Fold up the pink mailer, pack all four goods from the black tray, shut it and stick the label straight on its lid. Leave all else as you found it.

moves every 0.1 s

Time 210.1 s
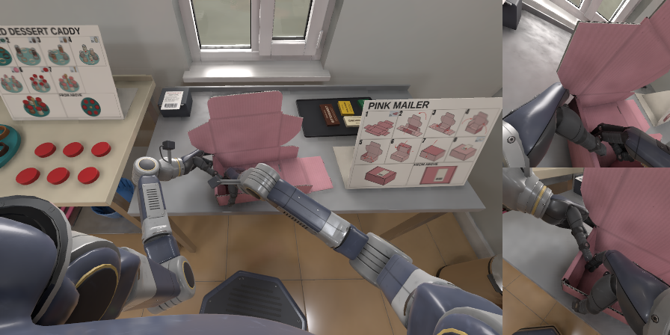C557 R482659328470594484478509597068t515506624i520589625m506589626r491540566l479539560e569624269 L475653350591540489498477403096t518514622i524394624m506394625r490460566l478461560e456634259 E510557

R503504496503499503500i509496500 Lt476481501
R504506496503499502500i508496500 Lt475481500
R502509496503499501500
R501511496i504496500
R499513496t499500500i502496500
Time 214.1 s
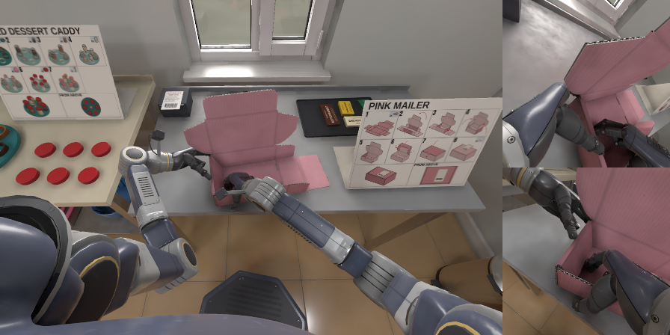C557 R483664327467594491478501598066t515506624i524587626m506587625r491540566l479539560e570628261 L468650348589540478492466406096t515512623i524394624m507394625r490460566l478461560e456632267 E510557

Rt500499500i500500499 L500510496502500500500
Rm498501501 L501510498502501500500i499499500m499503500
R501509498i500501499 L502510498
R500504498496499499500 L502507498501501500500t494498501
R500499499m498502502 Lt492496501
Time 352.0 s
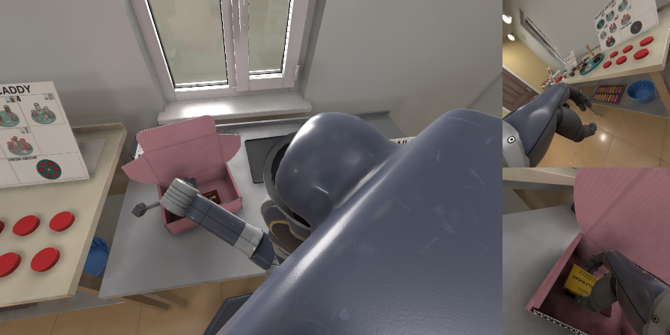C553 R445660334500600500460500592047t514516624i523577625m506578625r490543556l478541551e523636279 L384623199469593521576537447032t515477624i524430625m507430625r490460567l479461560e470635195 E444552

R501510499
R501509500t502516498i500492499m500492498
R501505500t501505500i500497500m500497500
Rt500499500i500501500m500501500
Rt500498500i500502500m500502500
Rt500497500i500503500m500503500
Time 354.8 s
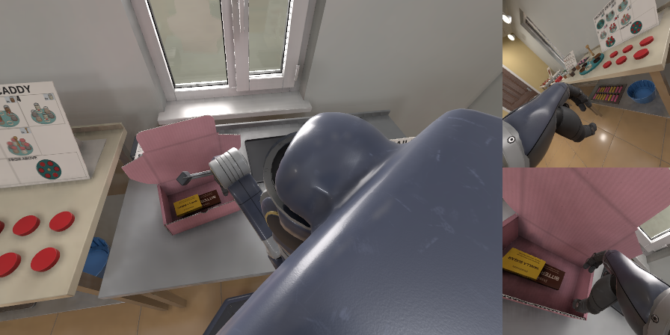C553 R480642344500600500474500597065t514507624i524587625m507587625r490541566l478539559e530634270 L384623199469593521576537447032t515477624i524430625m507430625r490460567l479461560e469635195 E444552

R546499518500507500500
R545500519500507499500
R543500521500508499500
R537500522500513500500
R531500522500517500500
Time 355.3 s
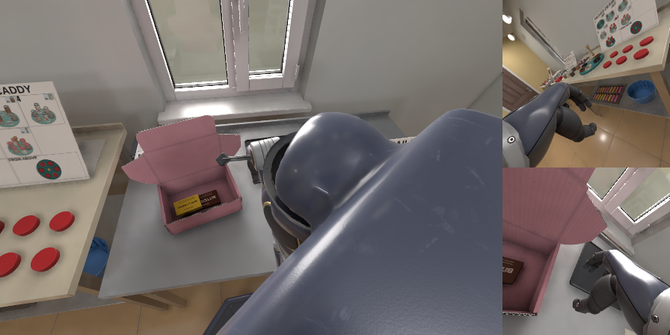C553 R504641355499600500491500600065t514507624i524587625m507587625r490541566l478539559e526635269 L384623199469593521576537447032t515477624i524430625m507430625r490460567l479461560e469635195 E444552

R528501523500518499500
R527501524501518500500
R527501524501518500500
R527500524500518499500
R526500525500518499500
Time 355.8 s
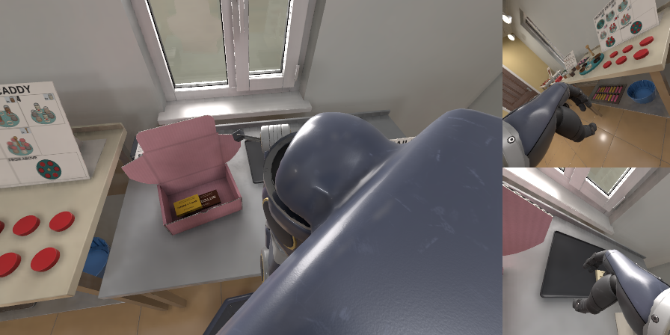C553 R519642369500600500526501597065t514507624i524587625m507587625r490541566l478539559e517636281 L384623199469593521576537447032t515477624i524430625m507430625r490460567l479461560e469635195 E444552

R526501525501519500500
R527501524501518500500
R528501524500518500500
R528501524500518499500
R529502525501518499500
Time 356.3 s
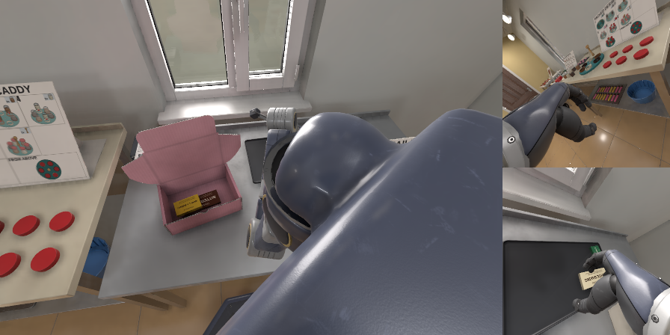C553 R534643383500600499558501582065t514507624i524587625m507587625r490541566l478539559e509633297 L384623199469593521576537447032t515477624i524430625m507430625r490460567l479461560e469635195 E444552

R533504527501518500500
R537505528500518500500
R539506530500518499500
R539507530501518499500
R539507529501518499500
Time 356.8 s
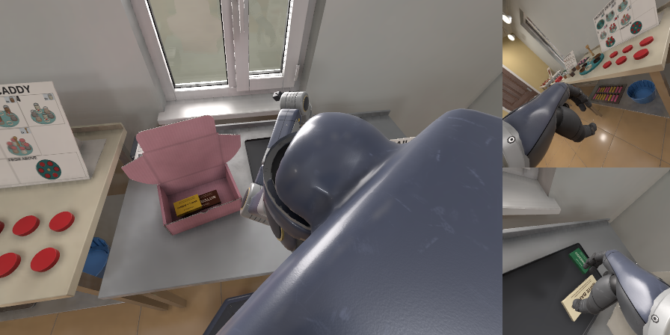C553 R554646400499600499582501557065t514507624i524587625m507587625r490541566l478539560e507625317 L384623199469593521576537447032t515477624i524430625m507430625r490460567l479461560e469635195 E444552

R539506529501518499500
R539506529501518499500
R536506527501517500500
R522503516501510500500
R507500505501503499500
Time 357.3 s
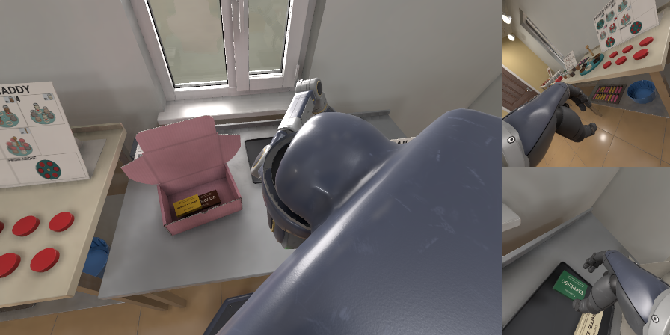C553 R572650414499600499595501530065t514507624i524587625m507587625r490541566l478539560e515612335 L384623199469593521576537447032t515477624i524430625m507430625r490460567l479461560e469635195 E444552

R500499499
hold
hold
hold
hold
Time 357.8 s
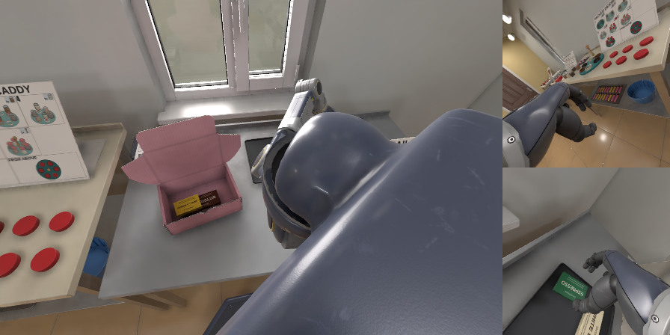C553 R572650414500600500595500530065t514507624i524587625m507587625r490541566l478539560e515612335 L384623199469593521576537447032t515477624i524430625m507430625r490460567l479461560e469635195 E444552

R499500498
hold
hold
hold
R499518498
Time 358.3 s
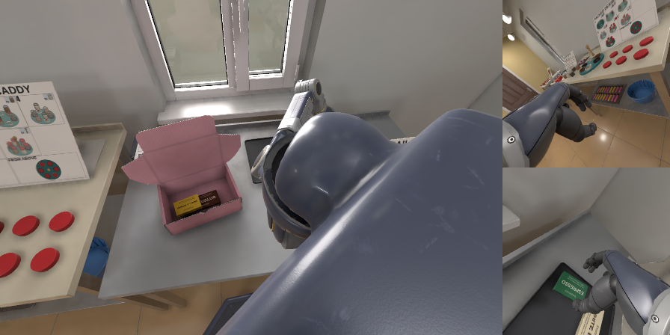C553 R572650414500600500595500530065t514507624i524587625m507587625r490541566l478539560e515612335 L384623199469593521576537447032t515477624i524430625m507430625r490460567l479461560e469635195 E444552

R498535498
R499529498
R499515499
R500509499
R500508498
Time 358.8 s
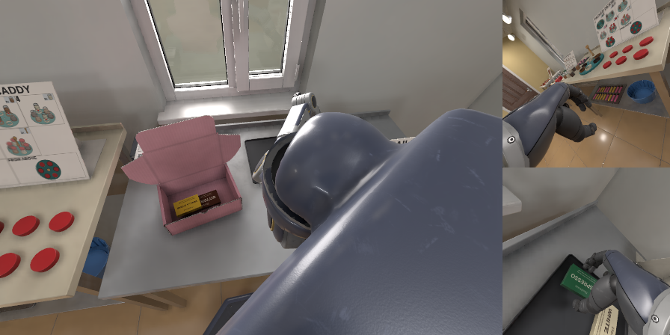C553 R571663414500600500595500530065t514507624i524587625m507587625r490541566l478539560e516614332 L384623199469593521576537447032t515477624i524430625m507430625r490460567l479461560e469635195 E444552

R496504497
R493501497
R493501497
R495502498
R499502498
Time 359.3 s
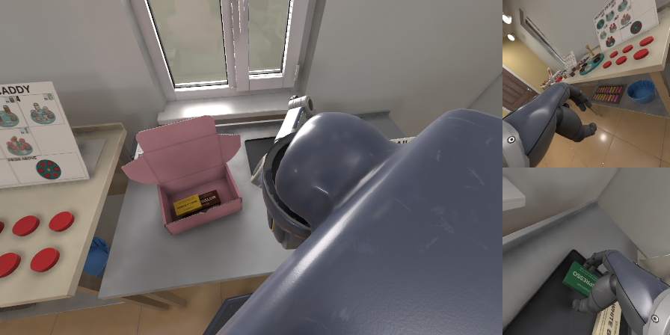C553 R568665413500600500595500530065t514507624i524587625m507587625r490541566l478539560e515616331 L384623199469593521576537447032t515477624i524430625m507430625r490460567l479461560e469635195 E444552

R501502499
hold
hold
Rt501504500i500496500m500496500
Rt501512500i500488500m500488500
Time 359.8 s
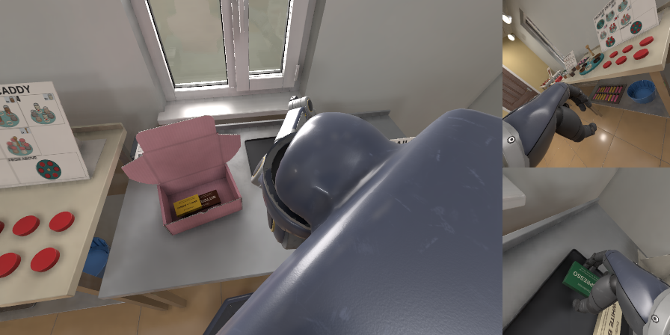C553 R568666413500600500595500530062t515508624i524585625m507585625r490541566l478539560e515616331 L384623199469593521576537447032t515477624i524430625m507430625r490460567l479461560e469635195 E444552

Ri500488500
Rt500511500i500488500m500488500
R501501499t500500499i500499500m499500500
Rt500508499i499497499m499498499r500500499l501500499
Rt501517498i499495499m500495498r500500497l501500497
Rt502522497i499492499m500492498
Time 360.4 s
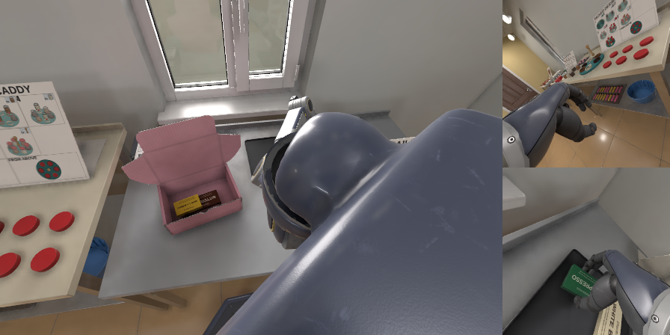C553 R568666413500600500595500530048t515514624i524576625m506576625r490540564l479539558e515616331 L384623199469593521576537447032t515477624i524430625m507430625r490460567l479461560e469635195 E444552

Rr500500497l501500497
Rt501522496i499489498m500489497r500500497l501500498
Rt501521496i499488498l500500498
Rr500500497l500500498
Ri499489498l500500498
R500497498r500501497l500501498
R500480498
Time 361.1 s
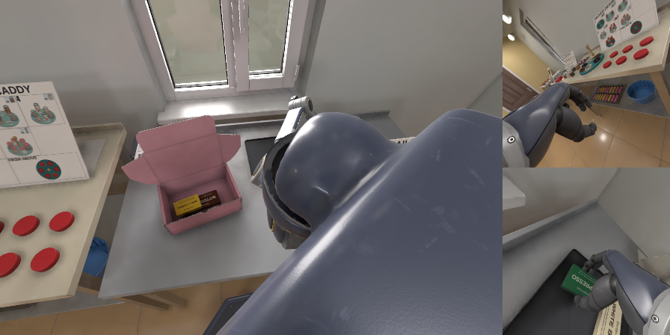C553 R568666413500600500595500530046t515515624i524576625m507576625r490540559l479540553e515616331 L384623199469593521576537447032t515477624i524430625m507430625r490460567l479461560e469635195 E444552

R497461497500499500500
R488460490500494500500r499501499l500501499
R478470481500489500500
R471482474500486500500
R467489471500483500500t502521496r500501499l500501499
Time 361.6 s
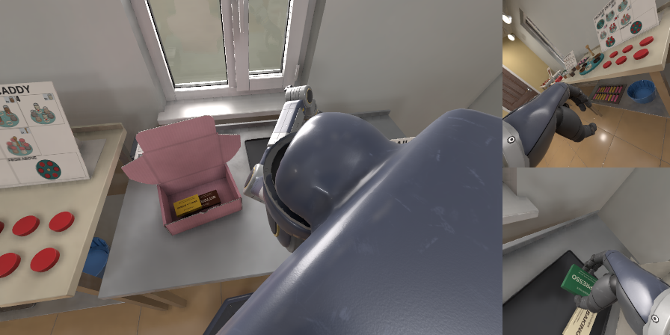C553 R560649406500600501590500543046t515515624i524576625m507576625r490542557l478541552e508621323 L384623199469593521576537447032t515477624i524430625m507430625r490460567l479461560e469635195 E444552

R465491470499482500500
R464491470499482500500
R464491469499482501500
R464492469499482501500
R466493471500482501500
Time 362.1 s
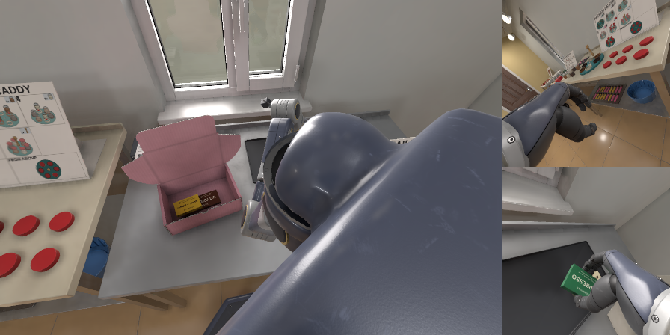C553 R540644389500600500570500571046t515515624i524576625m507576625r490542556l478542551e507631303 L384623199469593521576537447032t515477624i524430625m507430625r490460567l479461560e469635195 E444552

R469495472500482501500
R472497473499482500500
R475498475499482500500
R476499476499482501500
R475499475500482501500
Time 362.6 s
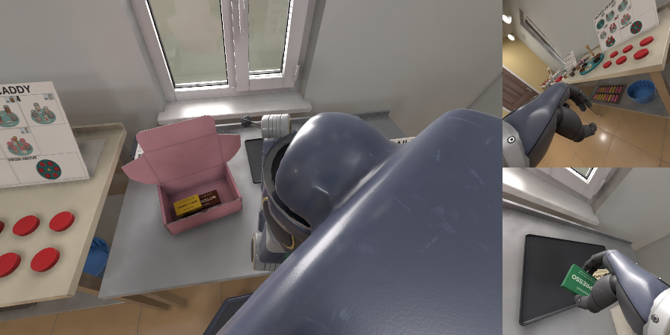C553 R524642375500600500541500591046t515515624i524576625m507576625r490542556l478542551e513635287 L384623199469593521576537447032t515477624i524430625m507430625r490460567l479461560e469635195 E444552

R476499475500482501500
R476499475499482500500
R476499475499482500500
R476499476500482501500
R476499476500483501500
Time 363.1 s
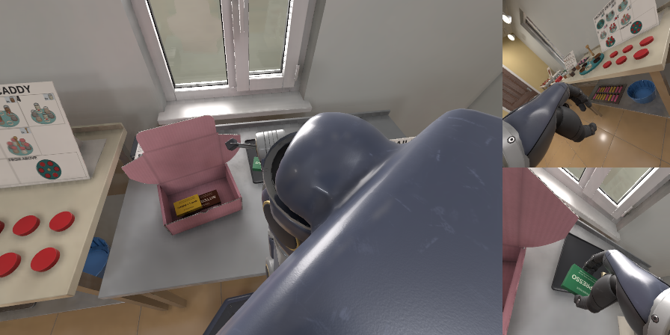C553 R510642361500600500508500600046t515515624i524576625m507576625r490542556l478542551e523635273 L384623199469593521576537447032t515477624i524430625m507430625r490460567l479461560e469635195 E444552

R475498476500483500500
R472498477500483500500
R468499479499485501500
R462500481499486501500
R457500483500487500500
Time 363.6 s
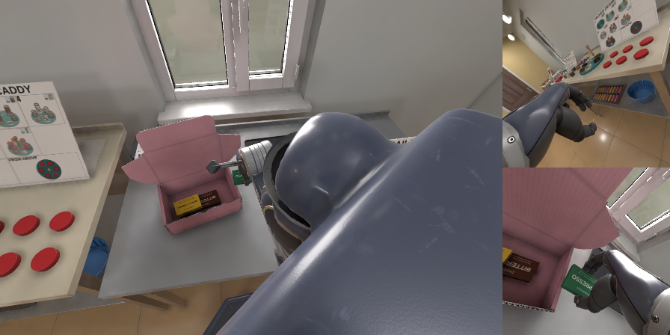C553 R493641349500600500477500597046t515515624i524576625m507576625r490542556l478542551e529634268 L384623199469593521576537447032t515477624i524430625m507430625r490460567l479461560e469635195 E444552

R455500484500488500500
R455501485500489501500
R456507490500492501500
R459513496500496500500
R475509499
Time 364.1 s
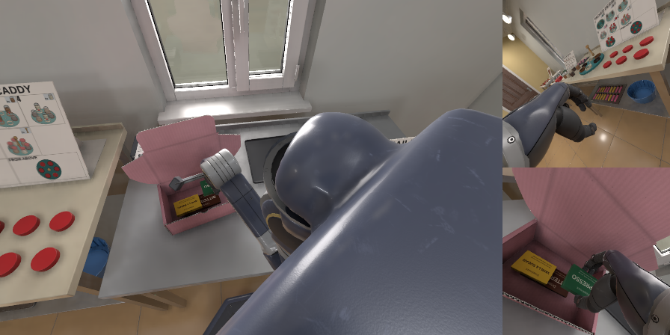C553 R468645343501600500461500592046t515515624i524576625m507576625r490542556l478542551e527635275 L384623199469593521576537447032t515477624i524430625m507430625r490460567l479461560e469635195 E444552

R493502499
hold
R502499499500499501500
hold
hold
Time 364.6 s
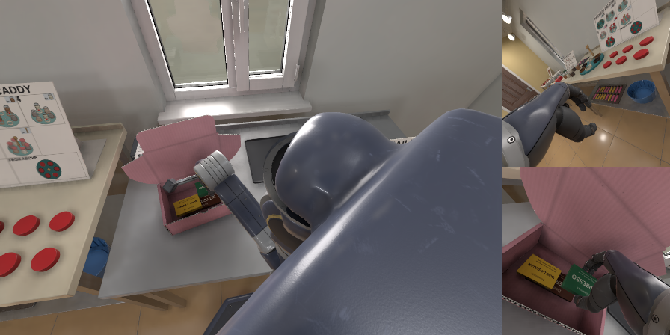C553 R466645343500600500460500592046t515515624i524576625m507576625r490542556l478542551e527635275 L384623199469593521576537447032t515477624i524430625m507430625r490460567l479461560e469635195 E444552

hold
hold
R502499500
hold
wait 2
R501512501
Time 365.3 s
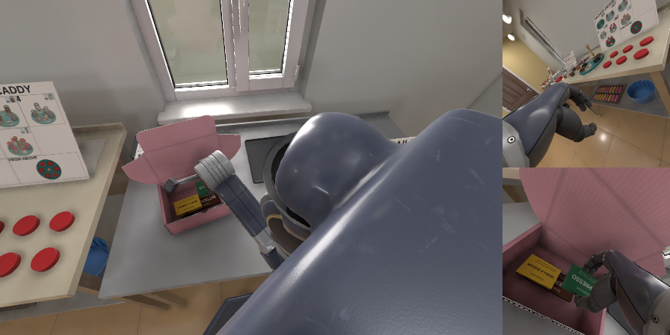C553 R466645343500600500460500592046t515515624i524576625m507576625r490542556l478542551e527635275 L384623199469593521576537447032t515477624i524430625m507430625r490460567l479461560e469635195 E444552

R500525502
R501530502500501500500
R500528501
R500521500
R501513500
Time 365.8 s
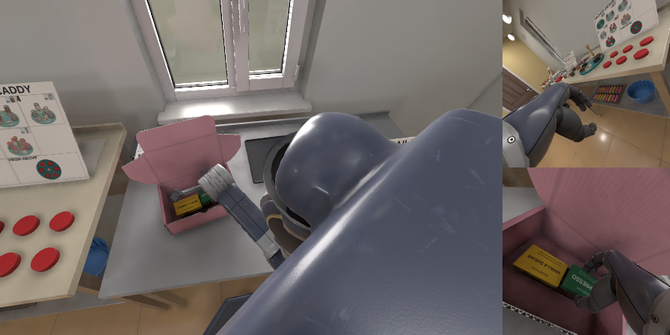C553 R466659344500600500461500592046t515515624i524576625m507576625r490542556l478542551e532634271 L384623199469593521576537447032t515477624i524430625m507430625r490460567l479461560e469635195 E444552

R501510500
R501509499t501516498i499492499m499492499
R501505499t500505500i500497500m500497500
Rt500499500i500501500m500501500
Rt500498500i500502500m500502500
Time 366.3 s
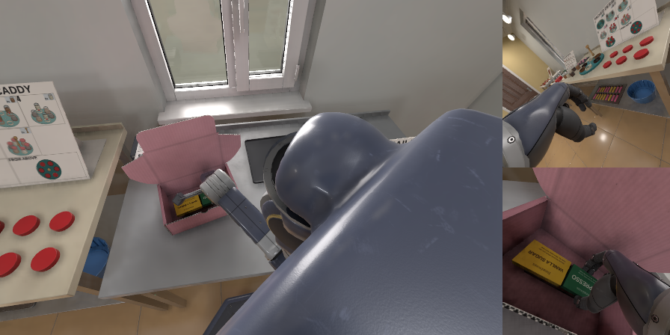C553 R466663344500600500461500592050t515512624i524578625m507578625r490542556l478542551e533634270 L384623199469593521576537447032t515477624i524430625m507430625r490460567l479461560e469635195 E444552

Rt500497500i500503500m500503500
Rt500497500i500504500m500504500
Rt500495500i500506500m500506500r500500503l501498502
Rt500498500r500499504l500499503
Rr500498507l500499504
Rr500500504l500499503
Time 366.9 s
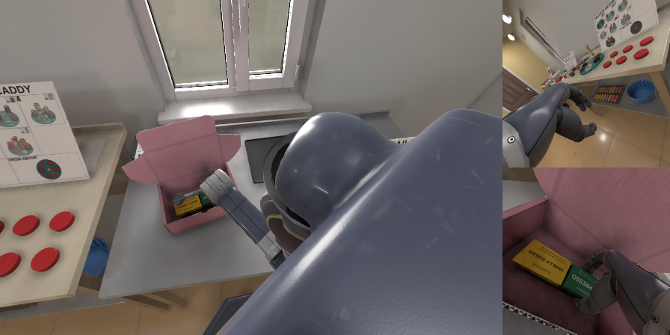C553 R466663344500600500461500592061t515508624i524584625m507584625r490541560l478541554e533634270 L384623199469593521576537447032t515477624i524430625m507430625r490460567l479461560e469635195 E444552

Rr500500503l501498504
Rr500500502
Rr500500502l501499503
Rr500500502
hold
R501496500r500499501
